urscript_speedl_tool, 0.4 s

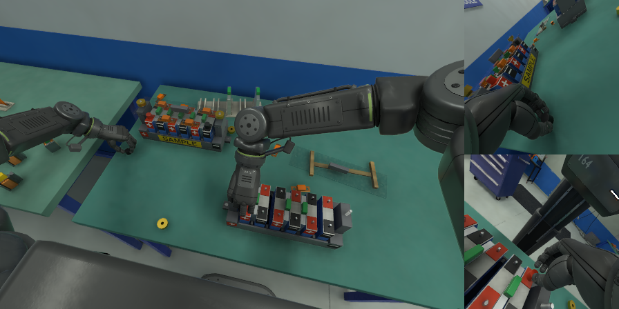R 39 485 194, 0 100 0, -21 0 -98, 8, tips 13 30 104, 20 51 105, 5 51 105, -9 34 55, -18 33 50. L -369 598 437, 0 100 0, -95 0 -31, 14, tips 13 -25 105, 20 -51 106, 5 -51 106, -8 -33 55, -18 -33 50. Base. Head 12 55. Camera 1467, 0 82 57, 100 0 0

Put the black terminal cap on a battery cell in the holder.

speedl(in_tool([-0.002, 0.001, 0.033, 0.00, 0.00, 0.00]), a=5) # right
rq_move(244) # right
set_thumb([0.000, 0.008, -0.003]) # right
set_index([0.000, -0.005, 0.000]) # right
set_middle([0.000, -0.004, -0.001]) # right
set_ring([0.003, 0.000, 0.000]) # right
set_little([0.000, 0.000, 0.000]) # right
speedl(in_tool([0.002, 0.001, -0.025, 0.00, 0.00, 0.00]), a=5) # left
rq_move(255) # left
set_thumb([0.003, -0.023, -0.008]) # left
set_index([-0.001, 0.005, -0.003]) # left
set_middle([0.000, 0.007, -0.004]) # left
set_ring([0.000, -0.001, -0.005]) # left
set_little([0.001, 0.000, -0.006]) # left
set_base([0.000, 0.000, 0.000])
set_head([0.00, 0.00])
